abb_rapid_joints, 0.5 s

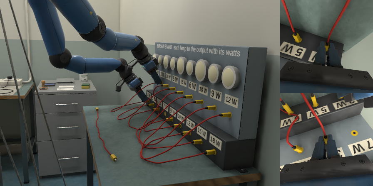R joints -46 45 41 -22 -57 56, 620 243 161, 57 14 -81, 0 99 16, 11. L joints 21 8 80 23 -60 -25, 581 330 47, 57 -15 -81, 1 99 -17, 11. Torso joints 781. Base. Camera 186 -963 361, 27 94 -20, 96 -27 3
T_ROB_R: MoveAbsJ [-45.7,45.2,41.4,-21.7,-57.1,55.6], vmax, fine, tool0;
T_ROB_R: g_MoveTo 11.0;
T_ROB_L: MoveAbsJ [21.1,8.2,80.1,23.2,-59.8,-25.1], vmax, fine, tool0;
T_ROB_L: g_MoveTo 11.0;
Set_torso [781.0];
Set_base [0.0,0.0,0.0];

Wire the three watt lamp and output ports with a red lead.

T_ROB_R: MoveAbsJ [-45.3,46.4,38.8,-22.2,-55.0,56.1], vmax, fine, tool0;
T_ROB_R: g_MoveTo 0.0;
T_ROB_L: MoveAbsJ [20.8,9.0,79.0,23.1,-58.8,-25.0], vmax, fine, tool0;
T_ROB_L: g_MoveTo 0.0;
Set_base [0.8,0.0,0.0];
